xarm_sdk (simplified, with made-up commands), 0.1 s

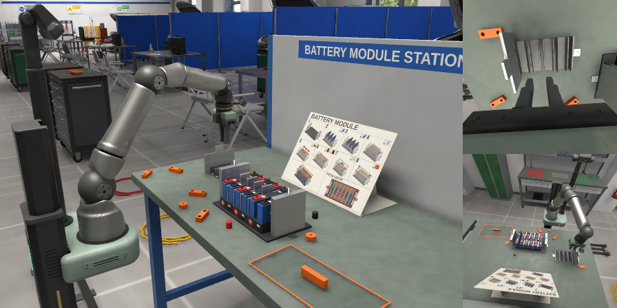R 596 143 166, -1 0 -100, -1 -100 0, 22. Base. Camera -237 -1271 634, 50 81 -31, 85 -53 -2
arm.set_servo_cartesian([596.4, 143.0, 166.3, 179.9, 0.3, -0.5])
arm.set_gripper_position(171)
base.move(0.0, 0.0, 0.0)

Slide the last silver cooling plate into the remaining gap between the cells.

arm.set_servo_cartesian([606.5, 190.4, 162.3, 180.2, 0.2, -0.5])
base.move(0.0, -0.2, 0.0)
